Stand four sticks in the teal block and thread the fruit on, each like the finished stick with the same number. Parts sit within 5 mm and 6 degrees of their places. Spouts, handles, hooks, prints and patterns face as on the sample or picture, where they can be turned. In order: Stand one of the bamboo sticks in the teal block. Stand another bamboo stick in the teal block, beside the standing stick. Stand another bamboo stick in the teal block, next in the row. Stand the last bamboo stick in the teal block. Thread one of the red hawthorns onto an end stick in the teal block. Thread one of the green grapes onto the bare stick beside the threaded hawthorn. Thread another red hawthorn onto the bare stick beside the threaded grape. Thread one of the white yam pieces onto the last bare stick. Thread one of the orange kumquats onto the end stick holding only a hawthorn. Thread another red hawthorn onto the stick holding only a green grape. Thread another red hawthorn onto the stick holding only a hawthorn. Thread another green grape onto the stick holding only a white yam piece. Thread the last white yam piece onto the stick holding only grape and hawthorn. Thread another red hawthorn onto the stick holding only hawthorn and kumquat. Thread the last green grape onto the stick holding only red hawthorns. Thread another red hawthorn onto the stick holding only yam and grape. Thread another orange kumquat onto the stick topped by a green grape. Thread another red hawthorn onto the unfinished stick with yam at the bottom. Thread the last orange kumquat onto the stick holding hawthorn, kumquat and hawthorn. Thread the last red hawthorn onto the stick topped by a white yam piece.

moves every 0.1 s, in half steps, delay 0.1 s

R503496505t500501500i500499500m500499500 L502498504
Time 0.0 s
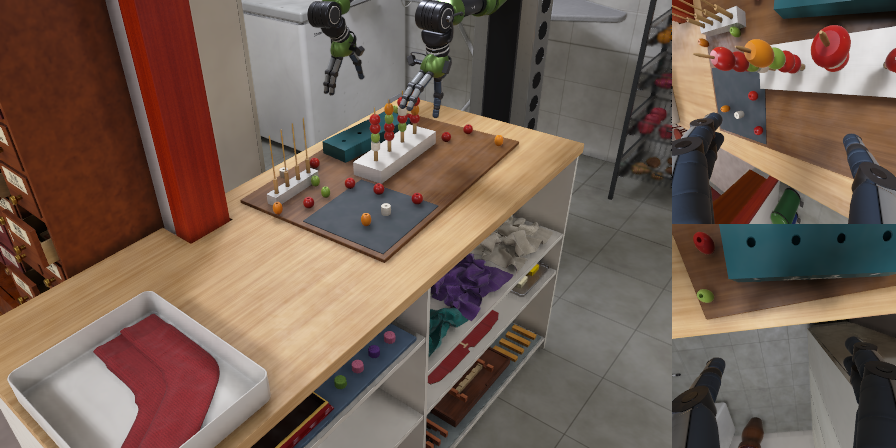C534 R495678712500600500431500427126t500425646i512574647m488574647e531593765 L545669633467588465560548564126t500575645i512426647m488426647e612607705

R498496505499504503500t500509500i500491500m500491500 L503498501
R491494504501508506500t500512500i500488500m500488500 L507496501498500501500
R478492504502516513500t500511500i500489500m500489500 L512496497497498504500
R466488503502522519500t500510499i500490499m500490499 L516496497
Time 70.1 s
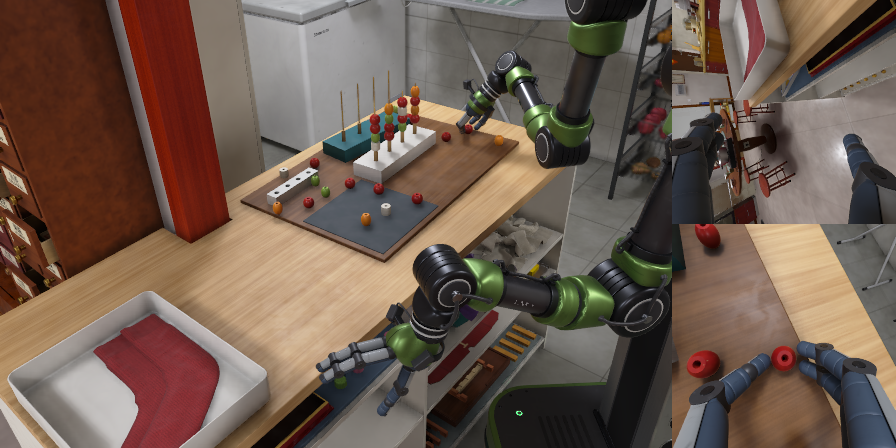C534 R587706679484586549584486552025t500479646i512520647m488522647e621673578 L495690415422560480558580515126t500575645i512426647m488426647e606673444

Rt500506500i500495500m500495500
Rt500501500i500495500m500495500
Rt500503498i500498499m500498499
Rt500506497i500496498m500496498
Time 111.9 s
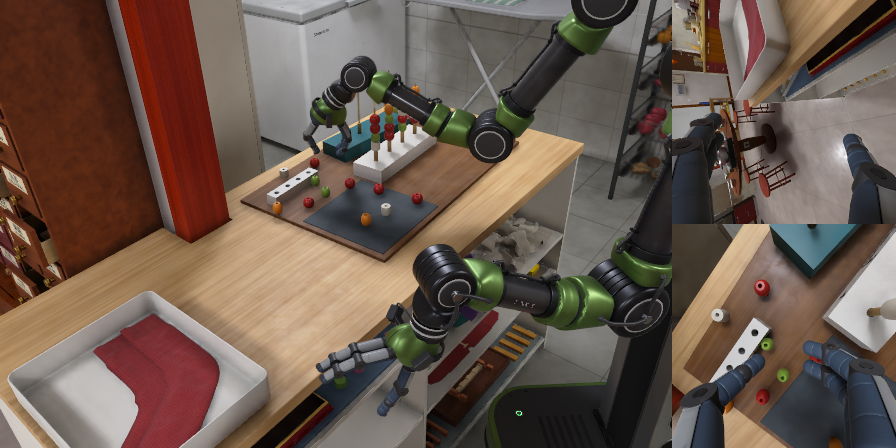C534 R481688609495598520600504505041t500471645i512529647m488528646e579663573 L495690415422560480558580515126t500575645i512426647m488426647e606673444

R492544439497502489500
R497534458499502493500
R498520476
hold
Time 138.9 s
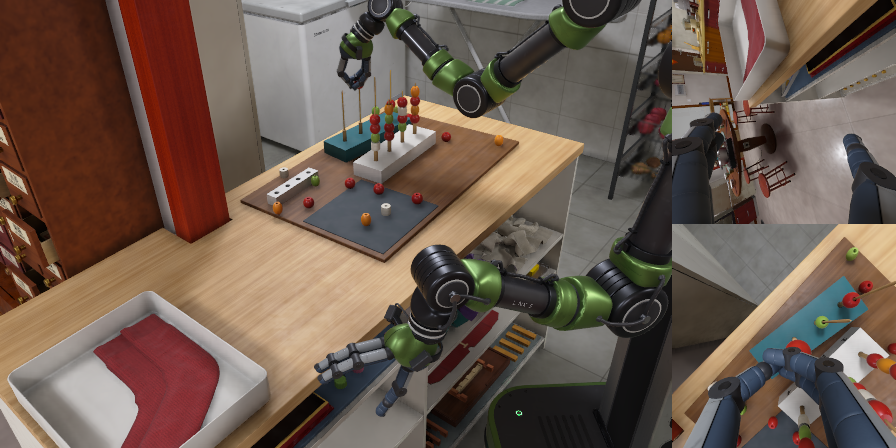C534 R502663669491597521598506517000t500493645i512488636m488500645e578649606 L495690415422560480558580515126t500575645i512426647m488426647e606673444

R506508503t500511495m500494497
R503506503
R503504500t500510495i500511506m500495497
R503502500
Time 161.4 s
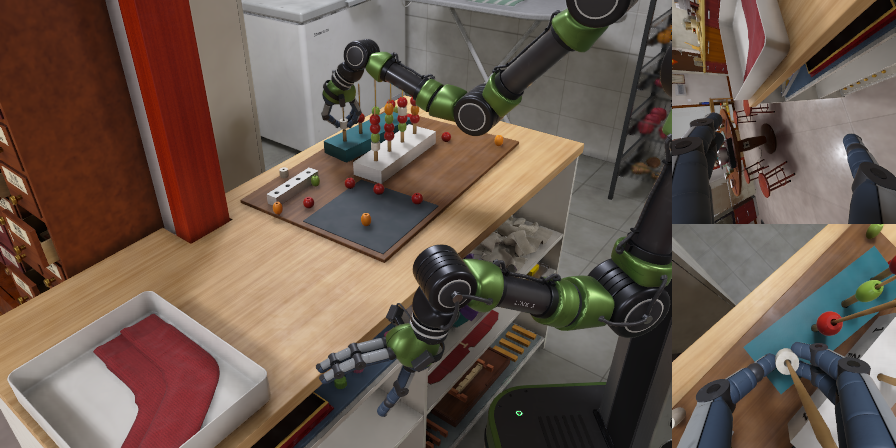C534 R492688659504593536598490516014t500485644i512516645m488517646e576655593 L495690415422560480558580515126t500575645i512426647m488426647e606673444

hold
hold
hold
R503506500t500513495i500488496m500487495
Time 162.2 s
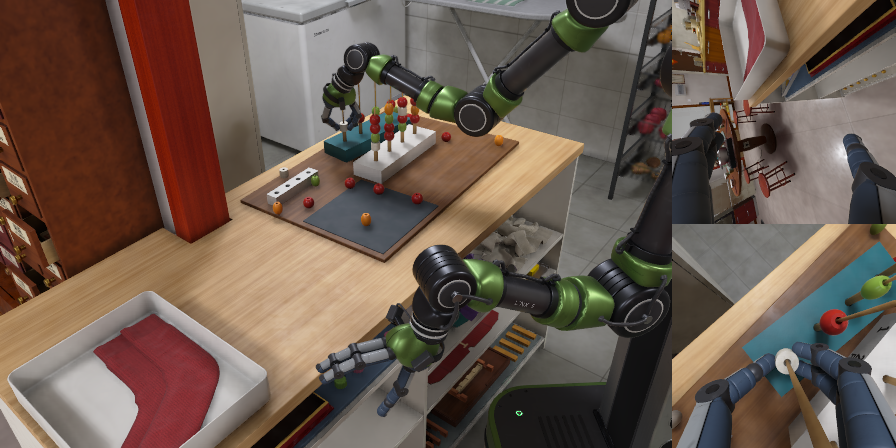C534 R492690659504593535598490516018t500483645i512518646m488518646e576655593 L495690415422560480558580515126t500575645i512426647m488426647e606673444

R521468490t500496500i500504500m500504500
R535440481499500501500t500489500i500510500m500510500
R546416475m500508500
R558398470499502501500i500506501
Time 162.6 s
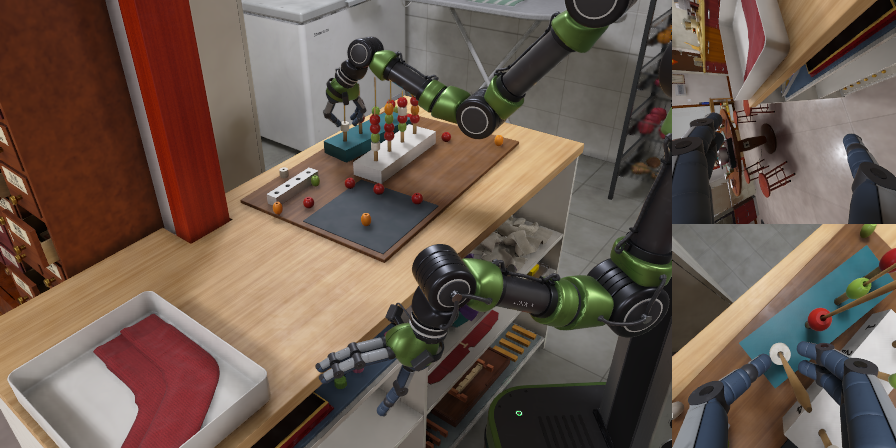C534 R496682656503594535598491516035t500473645i512526646m488526646e578657592 L495690416422560480558580515126t500575645i512426647m488426647e606673444

R566390467497504500500t500497501
R573390465496504501500
R580392464496504501500
R594406464494504500500m500501501
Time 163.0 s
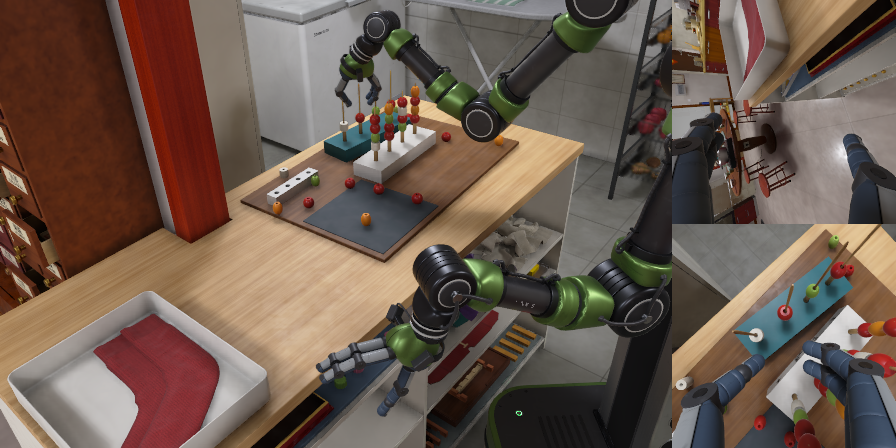C534 R507664651502594533599492515041t500470646i512528647m488528646e581658591 L495690415422560480558580515126t500575645i512426647m488426647e606673444

R607424465494504500500
R621456470494506500500
R630488476494506500500
R634518483494506500500
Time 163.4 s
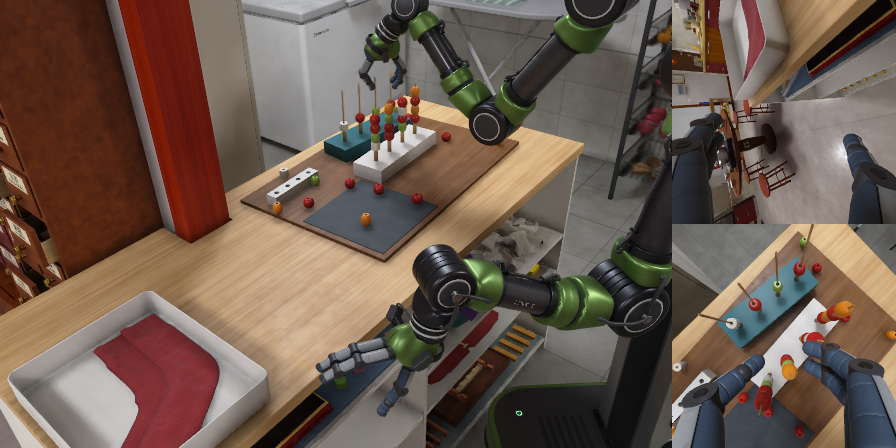C534 R526655646502595531599494513041t500470646i512528647m488529647e588662591 L495690415422560480558580515126t500575645i512426647m488426647e606673444

R633536490493504501500
R630550501493504501500
R626556508494504500500
R622564518494506500500
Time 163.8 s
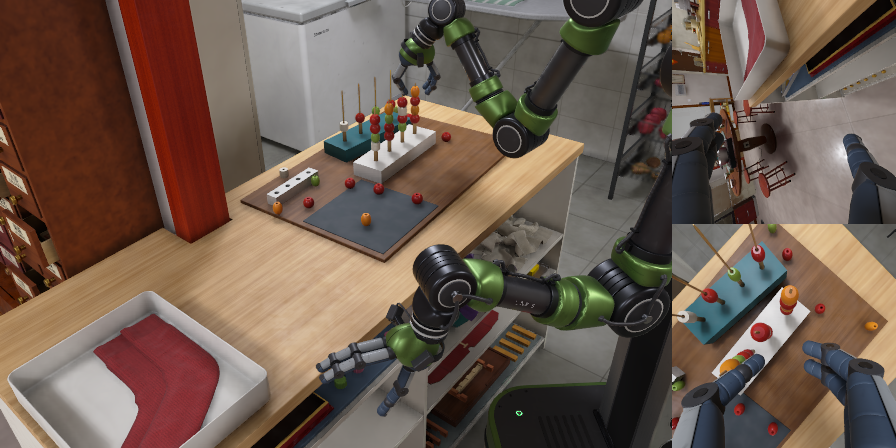C534 R547662645502596527599495510041t500470646i512528647m488529647e602669585 L495690415422560480558580515126t500575645i512426647m488426647e606673444

R618566525496506501500
R616568530496506501500
R618568528496504501500
R619568527496504501500
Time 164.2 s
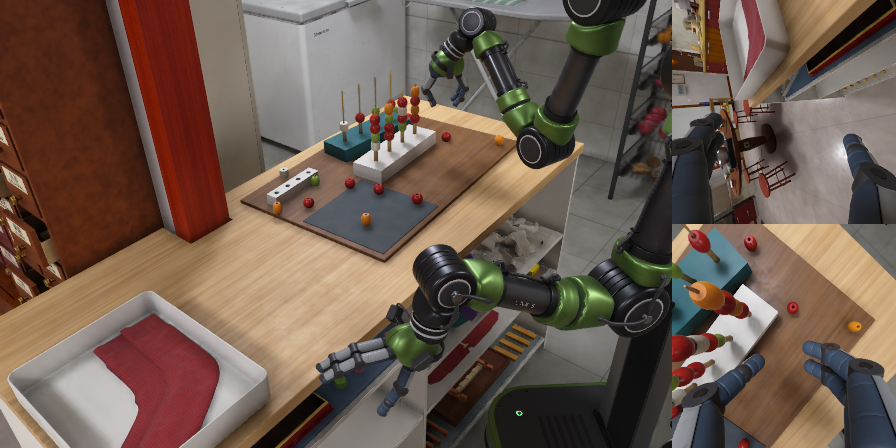C534 R564672649502597525600496508041t500470646i512528647m488529647e612672579 L495690415422560480558580515126t500575645i512426647m488426647e606673444

R621566525496504501500
R619564524496504501500
R618564523496504501500
R615562523496504501500
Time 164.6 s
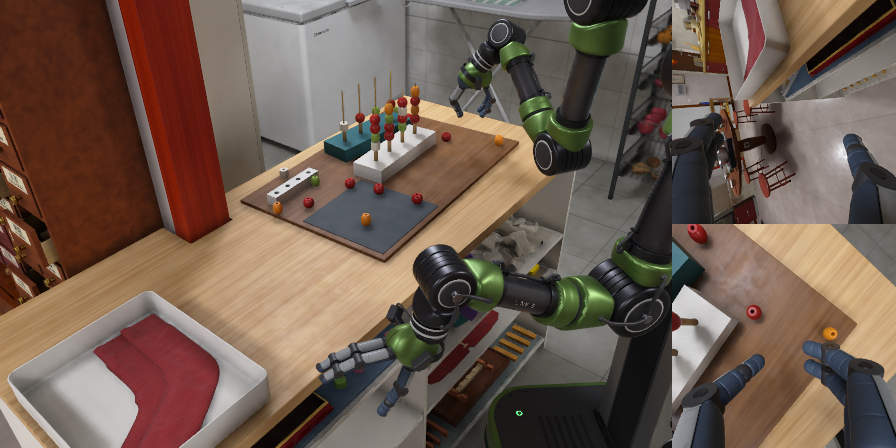C534 R587685654501598522600498506041t500470646i512528647m488529647e620674571 L495690415422560480558580515126t500575645i512426647m488426647e606673444

R609560520
R589550515
R565540511500502500500
R540524505
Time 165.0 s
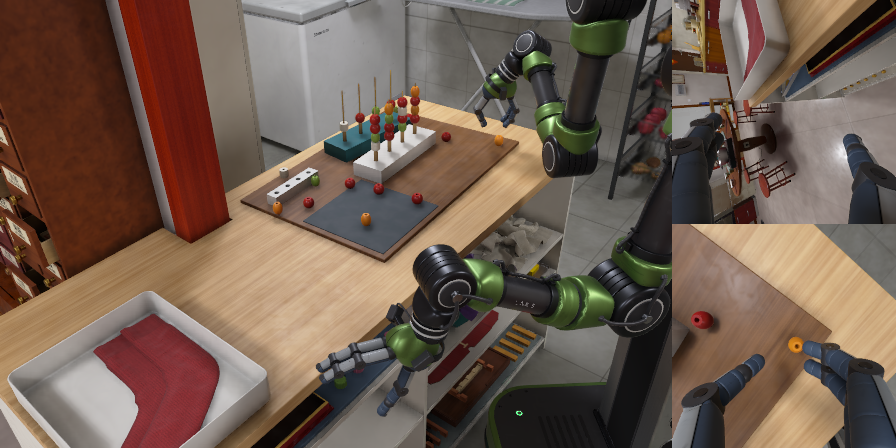C534 R602694657500598521600499504041t500470646i512528647m488529647e623675568 L495690415422560480558580515126t500575645i512426647m488426647e606673444

hold
hold
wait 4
R501500501
hold
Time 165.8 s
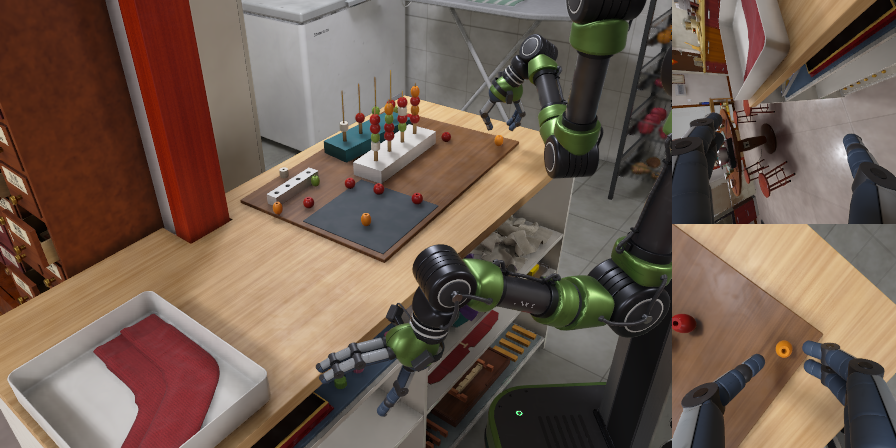C534 R604696658501598521600499504041t500470646i512528647m488529647e623675567 L495690415422560480558580515126t500575645i512426647m488426647e606673444

hold
hold
R501510499t500505500i500495500m500495500
R501524499t500504499i500497499m500497499
R501536499t500511497i500492498m500491498
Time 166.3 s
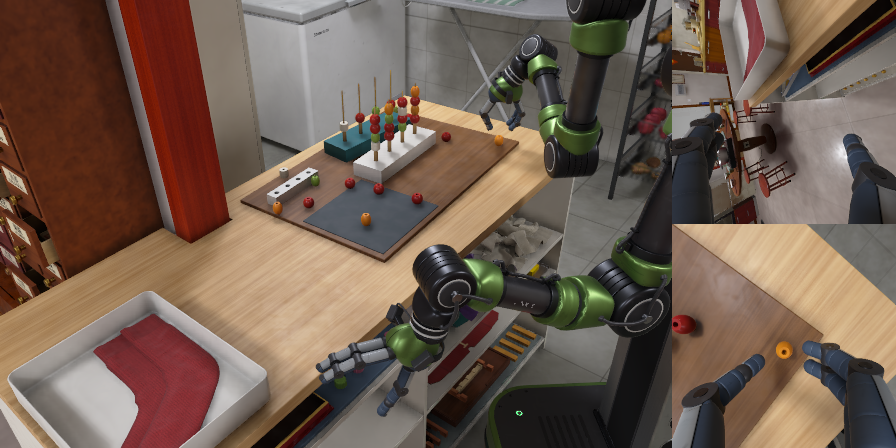C534 R604697658501598521600499504037t500472646i512526647m488527647e623675567 L495690415422560480558580515126t500575645i512426647m488426647e606673444

R501540499500502500500t500503499i500498499m500498499
R501536499t500507498i500495499m500494499
R501528499t500497501i500502501m500502501
R501516499500500500500t500502500i500498500m500498500
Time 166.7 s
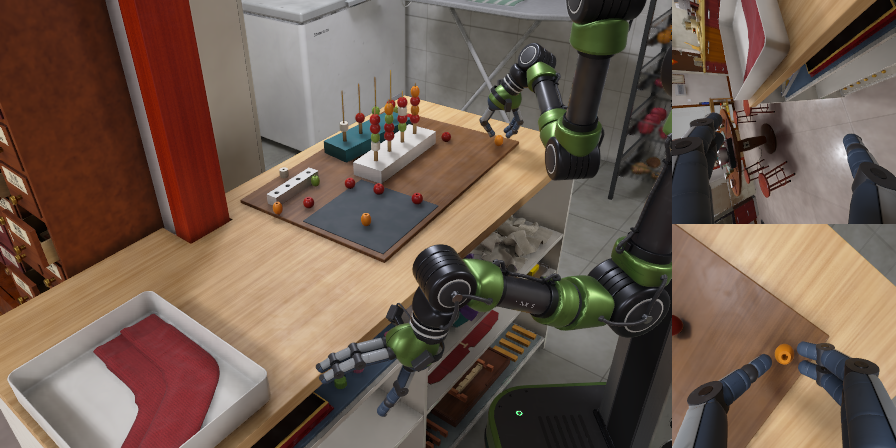C534 R604703658501598520600498503025t500479644i512522645m488522646e623675565 L495690415422560480558580515126t500575645i512426647m488426647e606673444

R501508499t500496502i500502501m500502501
Ri500501501
hold
Rt500499500
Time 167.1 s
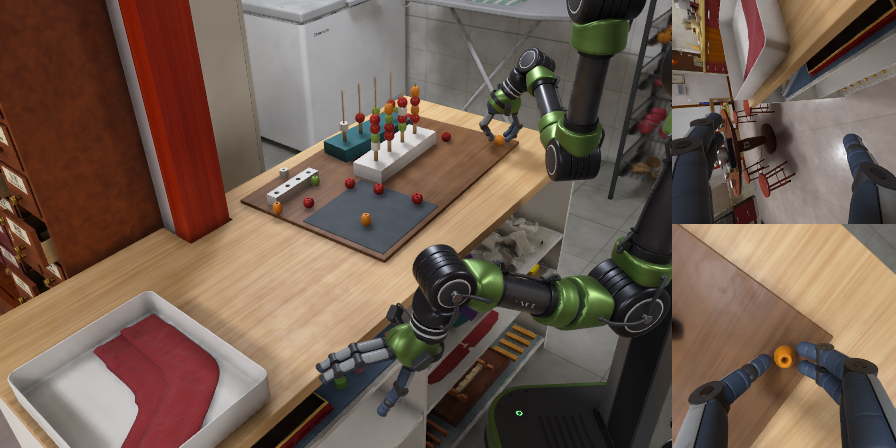C534 R604705658501598520600498503030t500476645i512523647m488523647e623675565 L495690415422560480558580515126t500575645i512426647m488426647e606673444

hold
Rt500505500i500495500m500495500
hold
Rt500505500i500495500m500495500
Rt500505500i500495500m500495500
Rt500505500i500495500m500495500
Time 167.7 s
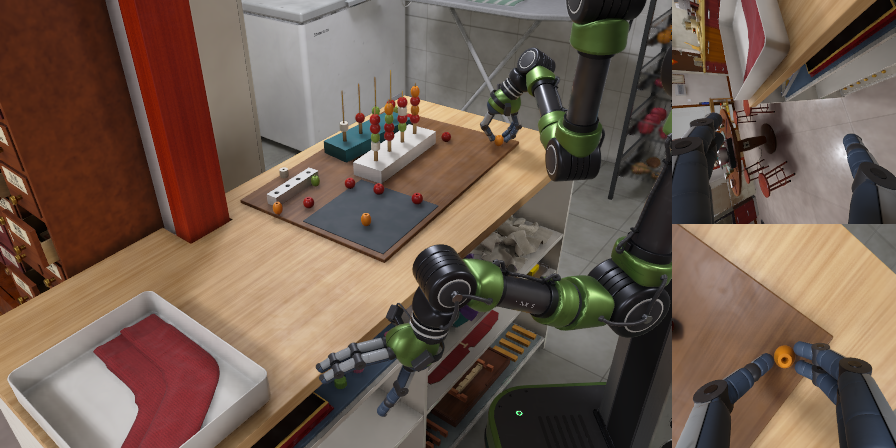C534 R604705658501598520600498503020t500481646i512519647m488518647e623675565 L495690415422560480558580515126t500575645i512426647m488426647e606673444

Rt500505500i500495500m500495500
Rt500501500i500494500m500499500
Rt500503499i500498499m500498499
Rt500506497i500496498m500496498
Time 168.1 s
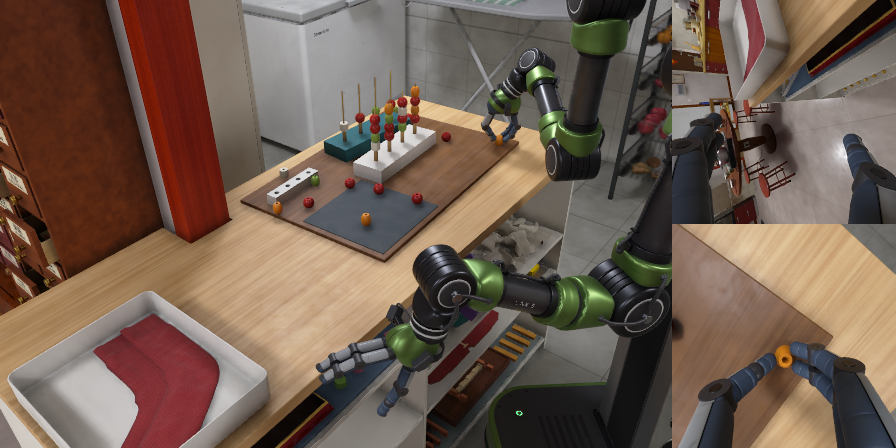C534 R604705658501598520600498503014t500483646i512514647m488516647e623675565 L495690415422560480558580515126t500575645i512426647m488426647e606673444

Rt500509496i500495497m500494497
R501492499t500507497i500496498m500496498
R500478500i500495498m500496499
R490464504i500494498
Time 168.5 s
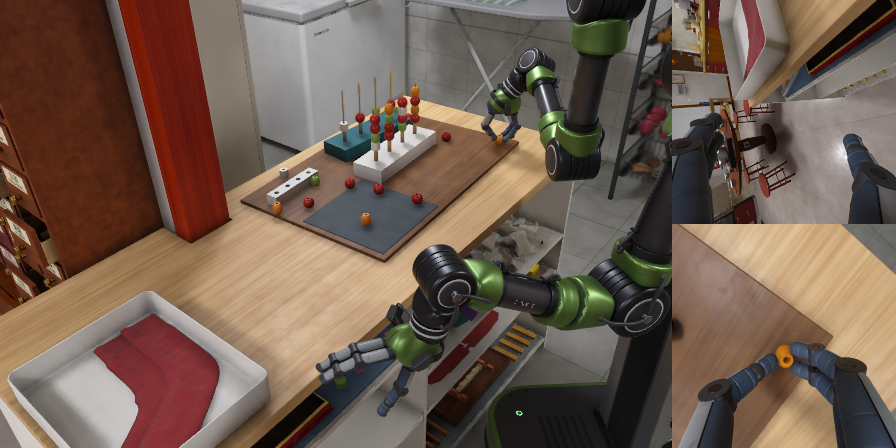C534 R604704658501598520600498503012t500486645i512515647m488514646e623675565 L495690415422560480558580515126t500575645i512426647m488426647e606673444

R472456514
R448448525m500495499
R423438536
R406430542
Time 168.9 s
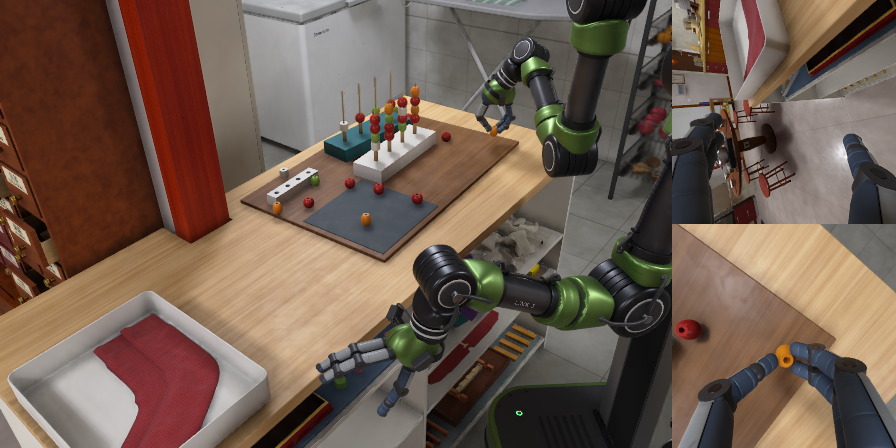C534 R597695661501598520600498503012t500486645i512515647m488514646e622674571 L495690415422560480558580515126t500575645i512426647m488426647e606673444

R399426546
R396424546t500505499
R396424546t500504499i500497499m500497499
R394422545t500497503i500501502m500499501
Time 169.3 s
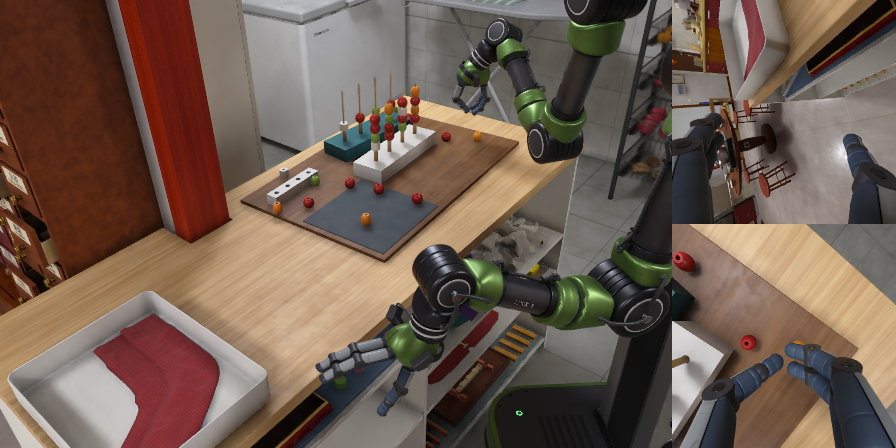C534 R582685668501598520600498503001t500491643i512509645m488510645e618672582 L495690416422560480558580515126t500575645i512426647m488426647e606673444

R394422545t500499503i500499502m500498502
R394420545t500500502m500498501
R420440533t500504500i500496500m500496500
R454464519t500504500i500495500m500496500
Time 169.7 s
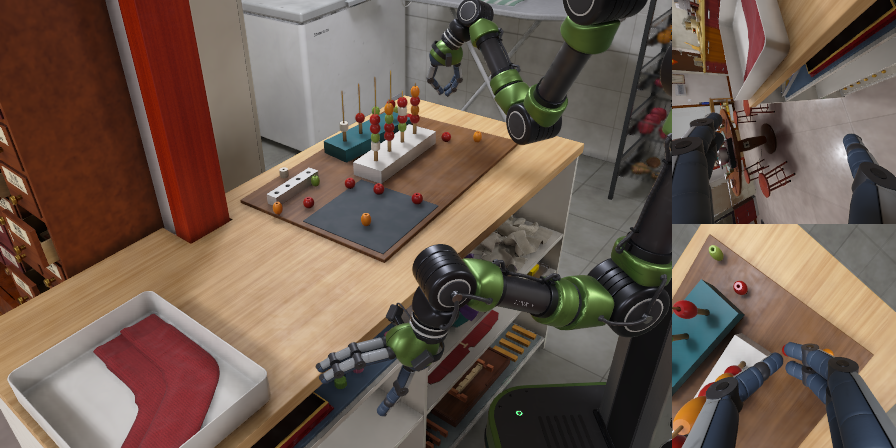C534 R562671677501598520600498503000t500492645i512508647m488507647e606664600 L495690416422560480558580515126t500575645i512426647m488426647e606673444

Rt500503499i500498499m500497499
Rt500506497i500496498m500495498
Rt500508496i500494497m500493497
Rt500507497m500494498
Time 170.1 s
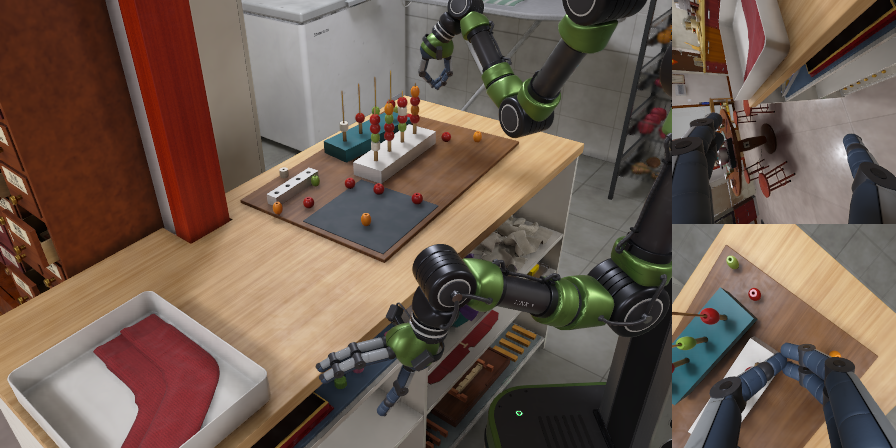C534 R560670678501598520600498503000t500495644i512505646m488504646e605663601 L495690416422560480558580515126t500575645i512426647m488426647e606673444

Rt500499500i500502500m500502500
Rt500485502i500514502m500513501
Rt500479501i500523501m500518500
Rt500478501m500522501
Ri500514500
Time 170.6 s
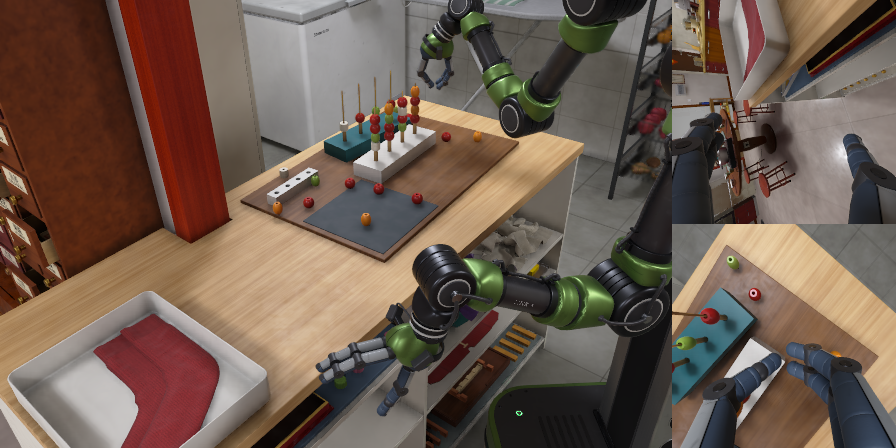C534 R560670678501598520600498503012t500484645i512515647m488513646e605663601 L495690416422560480558580515126t500575645i512426647m488426647e606673444

Ri500506500
hold
R503500497i500501500
R515508493
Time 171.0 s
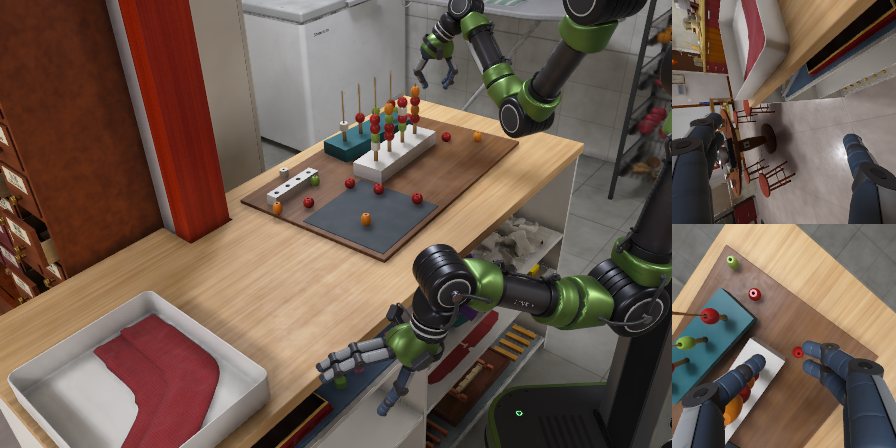C534 R560670678501598520600498503040t500471645i512528647m488528647e605663601 L495690416422560480558580515126t500575645i512426647m488426647e606673444

R530520487
R553540477
R575558469
R591574461
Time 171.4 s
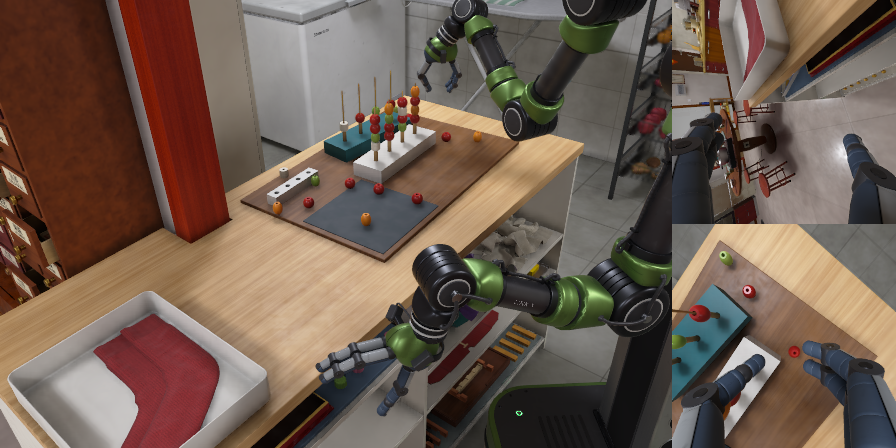C534 R563673676501598520600498503040t500471645i512528647m488528647e608665598 L495690416422560480558580515126t500575645i512426647m488426647e606673444

R600580458
R601582456
R596578459
R577566467
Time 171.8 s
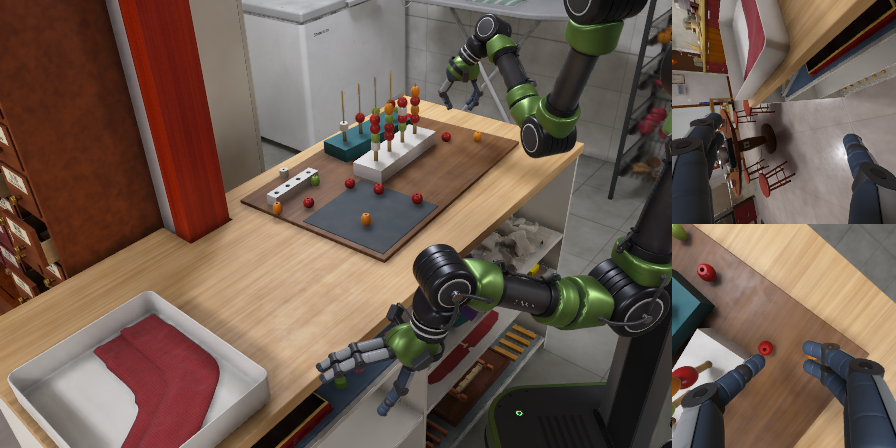C534 R581687669501598520600499503040t500471645i512528647m488528647e618672582 L495690416422560480558580515126t500575645i512426647m488426647e606673444

R558552475501500499500
R534532485
hold
hold
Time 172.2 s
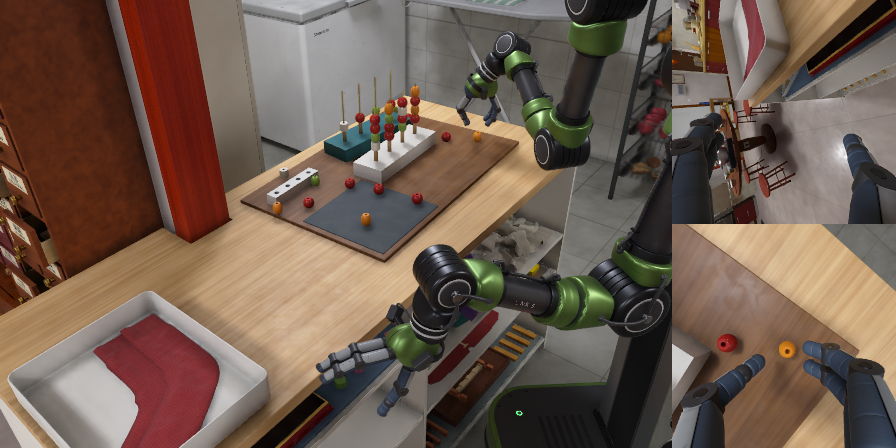C534 R590696665501598521600498503040t500471645i512528647m488528647e620673576 L495690415422560480558580515126t500575645i512426647m488426647e606673444

hold
hold
R501510499t500501500i500499500m500499500
R500524500t500504499i500497499m500496499
R500538500t500503500i500497500m500496500
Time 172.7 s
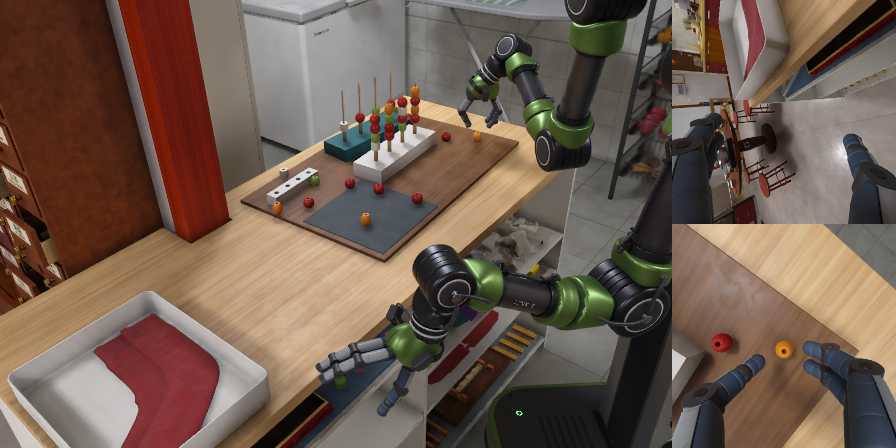C534 R590697665501598521600498503040t500471645i512528647m488528647e620673575 L495690415422560480558580515126t500575645i512426647m488426647e606673444

R500542500t500502500i500498500m500498500
R501538499t500505499i500496499m500496499
R503528500t500501500i500499500m500499500
R503516500t500503499i500497499m500497499
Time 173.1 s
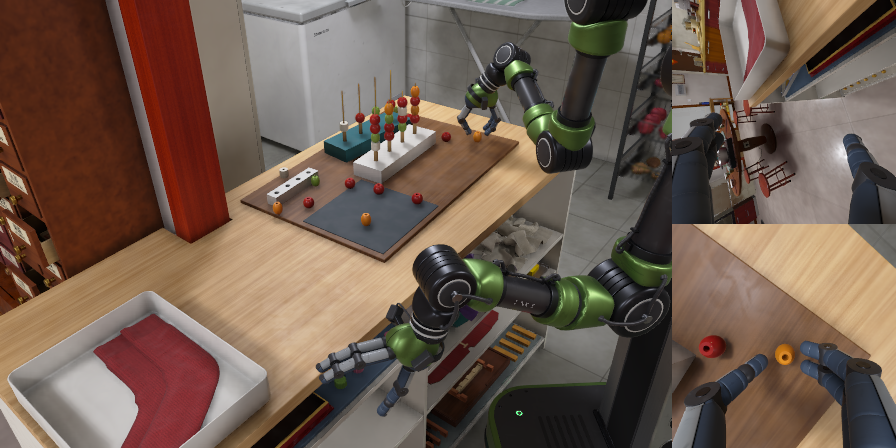C534 R590704665501598521600498503031t500476645i512524646m488524646e621674573 L495690415422560480558580515126t500575645i512426647m488426647e606673444

Rt500500501i500499501m500500501
Rt500501500i500499500m500499500
Rt500505499i500497499m500496499
Rt500499500i500500501m500499500
Ri500500501m500501501
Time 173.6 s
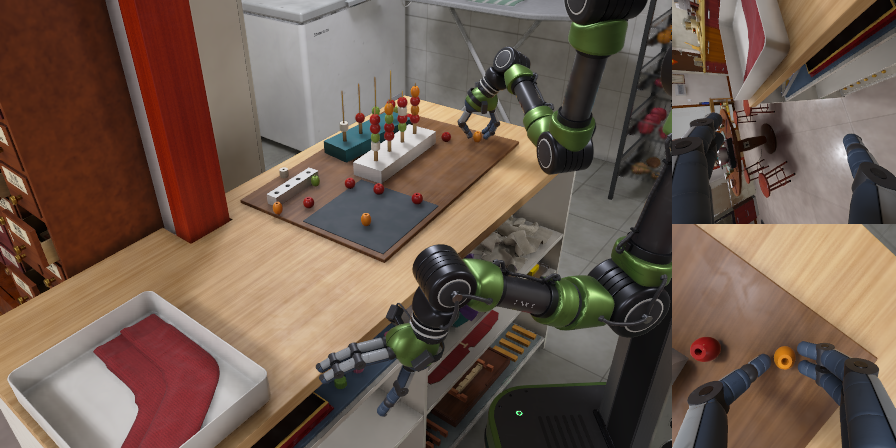C534 R590705666501598521600498503027t500478645i512523646m488521646e621674573 L495690415422560480558580515126t500575645i512426647m488426647e606673444

Rt500502501i500497501m500497501
Rt500503501i500495500m500495500
Rt500504501i500494500m500494500
Rt500505500i500494500m500494500
Rt500506500i500495500m500495500
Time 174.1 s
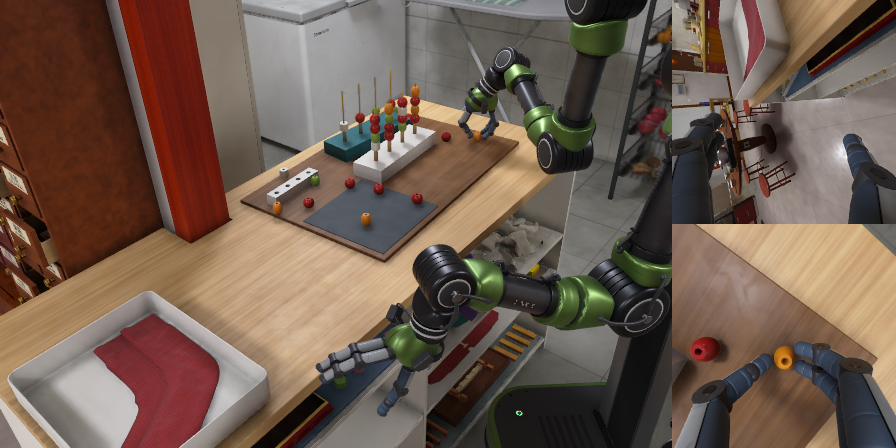C534 R590705666501598521600498503021t500480646i512519647m488518647e621674573 L495690415422560480558580515126t500575645i512426647m488426647e606673444

Rt500506500i500494500m500494500
Rt500502499i500498499m500498499
Rt500505498i500496498m500496498
Rt500508496i500494497m500494497
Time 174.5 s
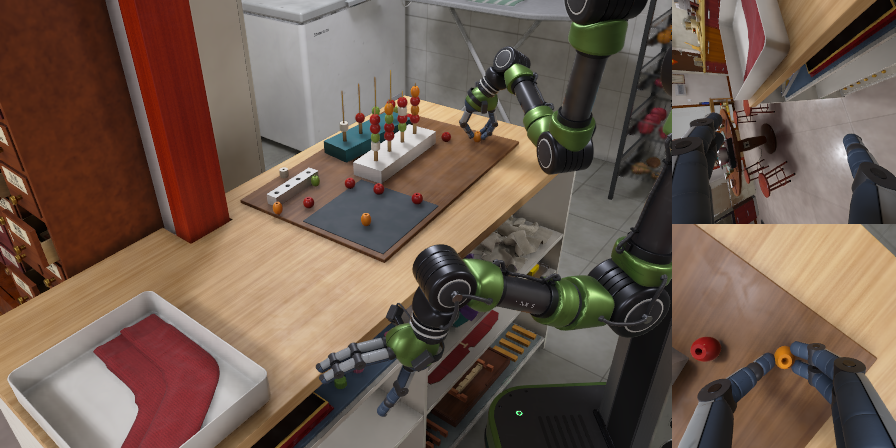C534 R590705666501598521600498503016t500482646i512515647m488515647e621674573 L495690415422560480558580515126t500575645i512426647m488426647e606673444

Rt500509496i500493497m500493497
R501490499t500509497m500493498
R503474497
R494450500m500493498
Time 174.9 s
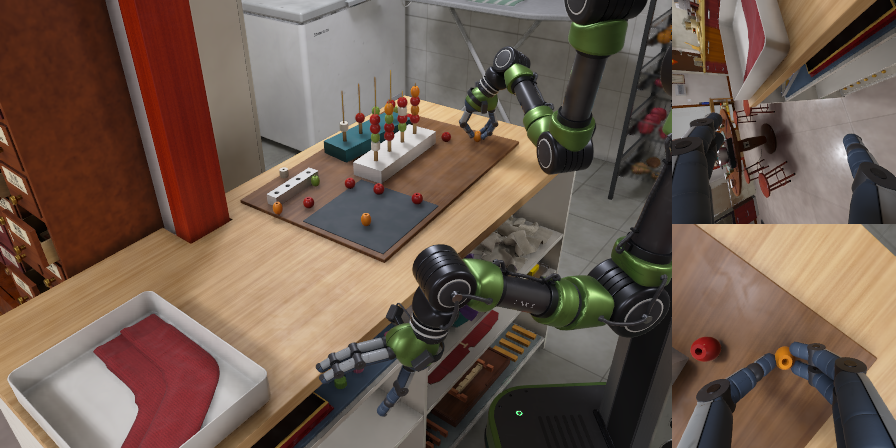C534 R590705666501598521600498503014t500484645i512515646m488515647e621674573 L495690415422560480558580515126t500575645i512426647m488426647e606673444

R483428503t500507498i500494499
R462414510t500506498i500496499m500495498
R439408516
R418408526499500501500i500495498
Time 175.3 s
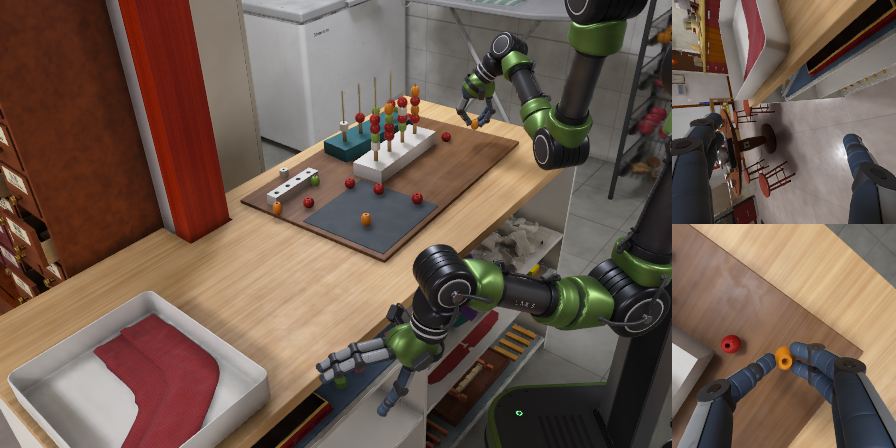C534 R586693667501598521600498503014t500483645i512515647m488515647e620673577 L495690415422560480558580515126t500575645i512426647m488426647e606673444

R406414534
R400418539
R399422544
R397422545
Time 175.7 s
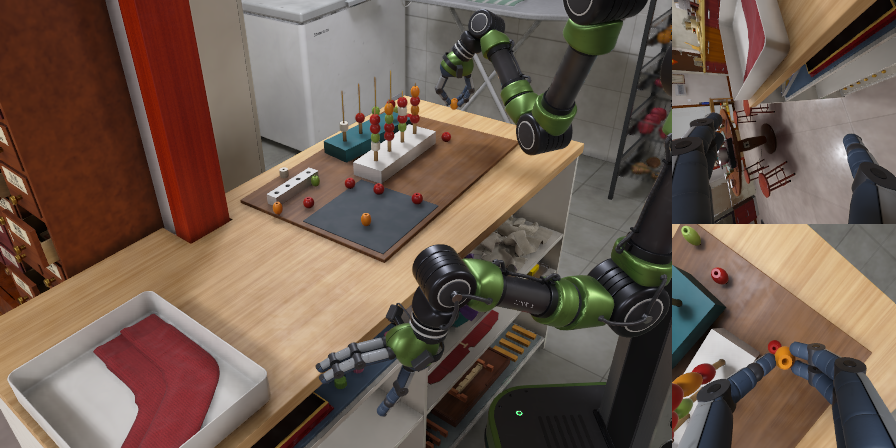C534 R569678673501598520600498503014t500483645i512515647m488515647e611668593 L495690416422560480558580515126t500575645i512426647m488426647e606673444

R399422544
R400420542
R401418541
R403420542
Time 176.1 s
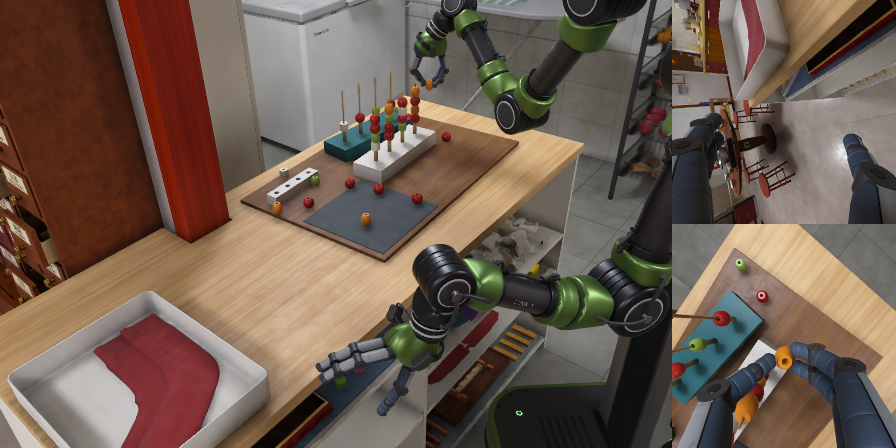C534 R551665681501598520600498503014t500483645i512515647m488515647e600659606 L495690416422560480558580515126t500575645i512426647m488426647e606673444

R407424544
R417436539
R435450532
R458466520
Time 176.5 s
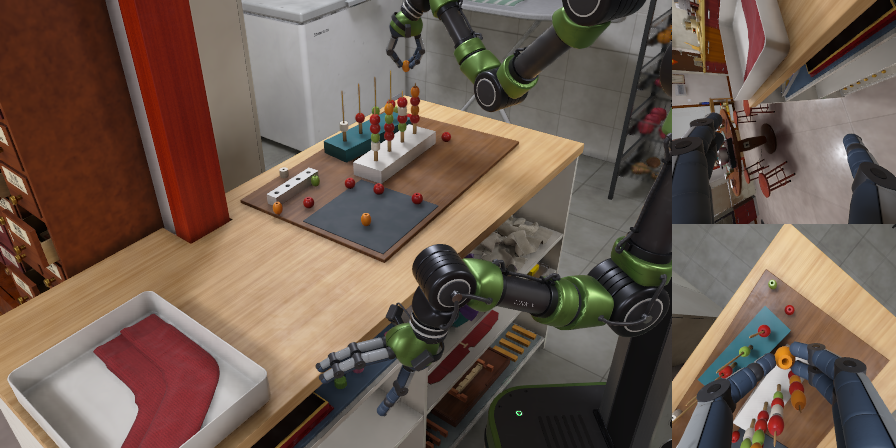C534 R537654688501598520600498503014t500483645i512515647m488515647e590648616 L495690416422560480558580515126t500575645i512426647m488426647e606673444

R477480509
hold
hold
hold
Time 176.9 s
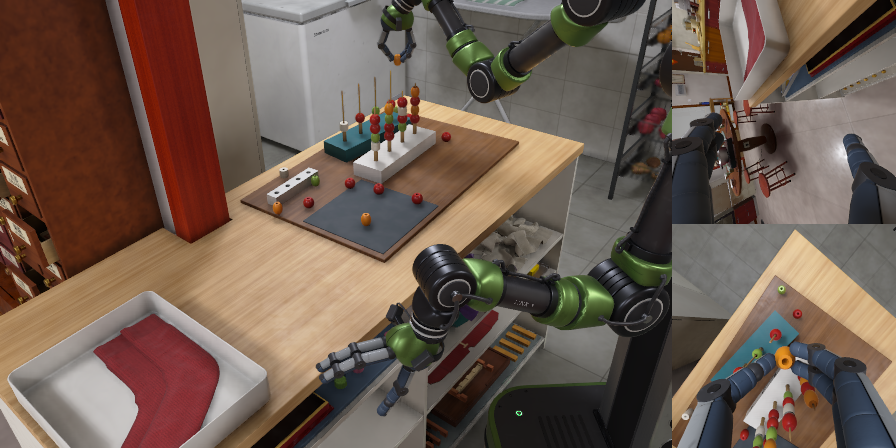C534 R533652689501598520600499503014t500483645i512515647m488515647e588645617 L495690416422560480558580515126t500575645i512426647m488426647e606673444

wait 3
R504496499
hold
hold
R497498500
R490500504
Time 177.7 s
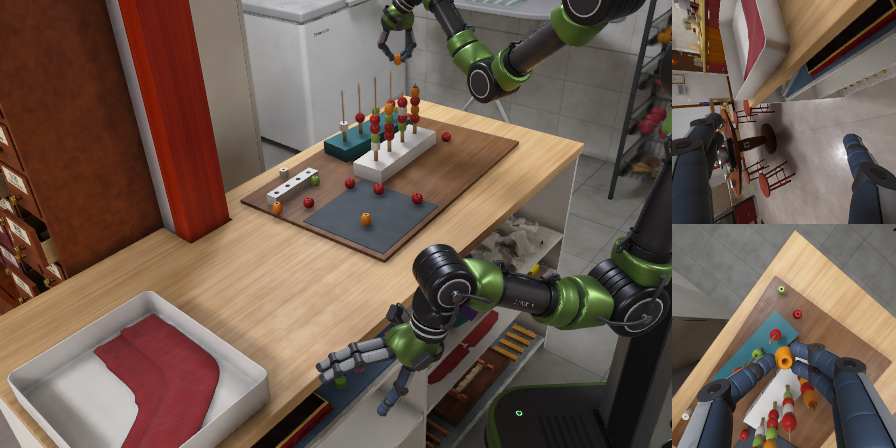C534 R534652690501598520600499503014t500483645i512515647m488515647e588645618 L495690416422560480558580515126t500575645i512426647m488426647e606673444

R482502510
R478506512
R479510510
R485512507
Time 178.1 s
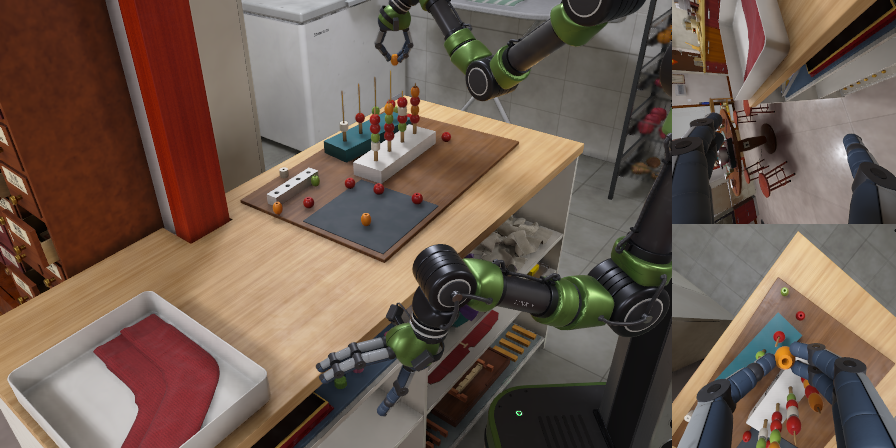C534 R531652691501598520600499503014t500483645i512515647m488515647e587644618 L495690416422560480558580515126t500575645i512426647m488426647e606673444

R493512504
R499514501
R501514499
R501516499
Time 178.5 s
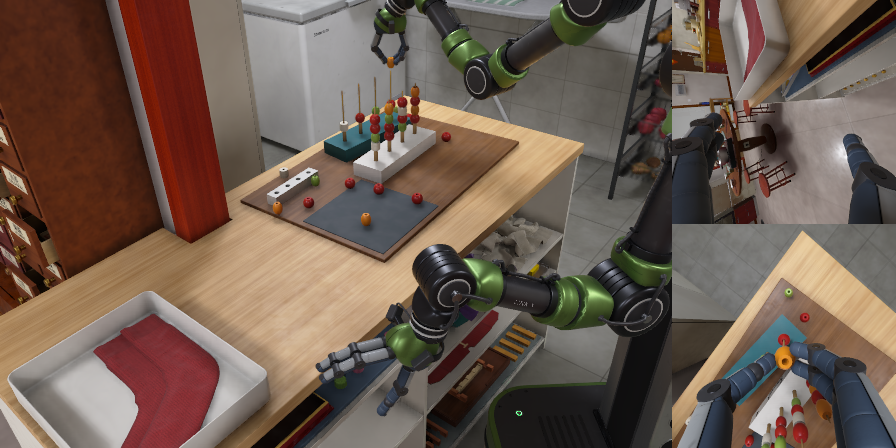C534 R529655692501598520600499503014t500483645i512515647m488515647e586644618 L495690416422560480558580515126t500575645i512426647m488426647e606673444

R501518499
R501520499
R503520497
R503518497
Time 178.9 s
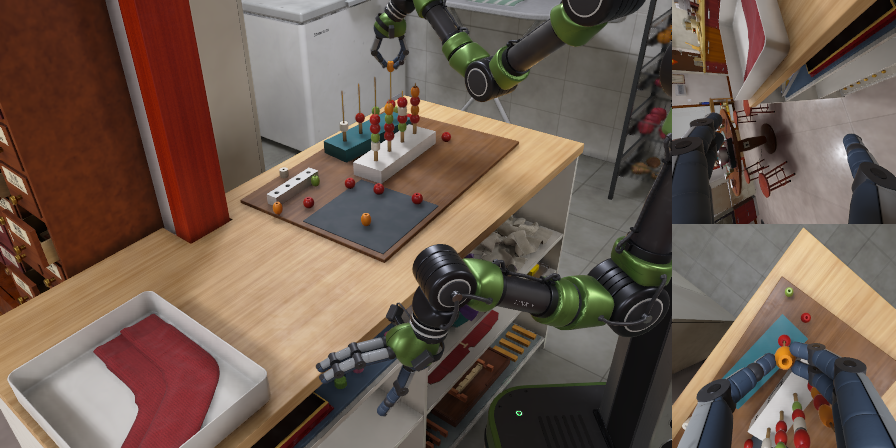C534 R529659693501598520600499503014t500483645i512515647m488515647e587645617 L495690416422560480558580515126t500575645i512426647m488426647e606673444

hold
hold
hold
hold
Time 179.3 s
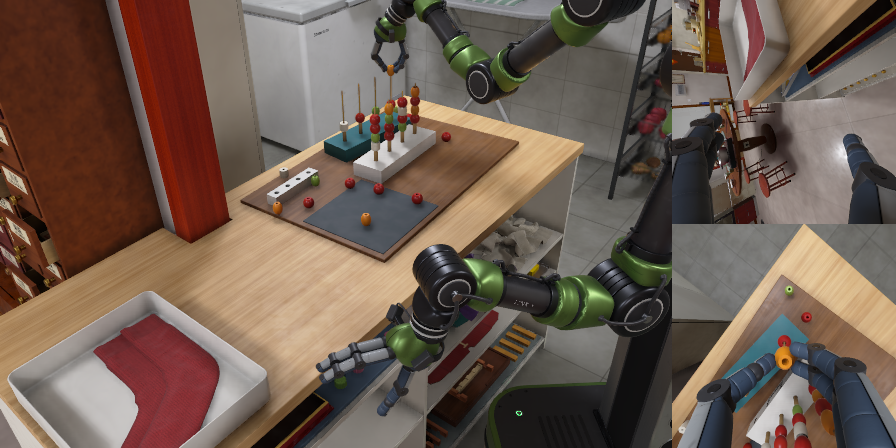C534 R529661693501598520600499503014t500483645i512515647m488515647e587646617 L495690416422560480558580515126t500575645i512426647m488426647e606673444

R500498497
hold
R500504497
R500508497
R501516499
